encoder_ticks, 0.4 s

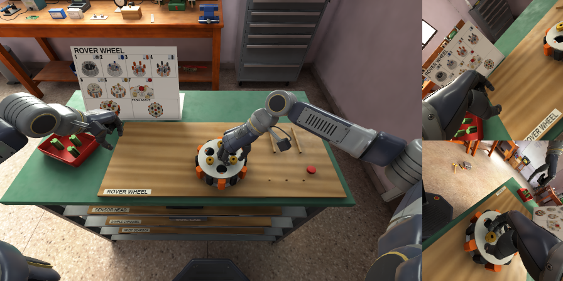R joints 39 73 -91 84 105 -68 -64, 451 -75 96, 0 -1 -100, -21 98 -1, 29, tips 15 24 124, 24 69 125, 6 68 125, -10 40 66, -21 39 59. L joints 79 83 -90 109 72 -57 18, 474 295 174, 0 0 -100, -96 26 0, 23, tips 15 -20 125, 15 -73 126, 7 -44 74, -10 -40 66, -21 -39 60. Torso joints 605. Base. Head 0 52. Camera 108 0 639, 61 0 -79, 0 -100 0
2495,2873,1010,3000,3245,1269,1319,29,15,24,124,24,69,125,6,68,125,-10,40,66,-21,39,59,2948,2990,1023,3293,2869,1403,2252,23,15,-20,125,15,-73,126,7,-44,74,-10,-40,66,-21,-39,60,605,0,0,2048,2049,2640

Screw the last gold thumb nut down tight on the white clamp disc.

2260,2920,1026,2735,3321,927,764,21,15,29,124,24,65,125,6,64,125,-10,40,66,-21,39,59,2949,2991,1025,3294,2872,1402,2252,23,15,-20,125,14,-73,126,6,-43,74,-10,-40,66,-21,-39,60,603,0,0,2048,2050,2639
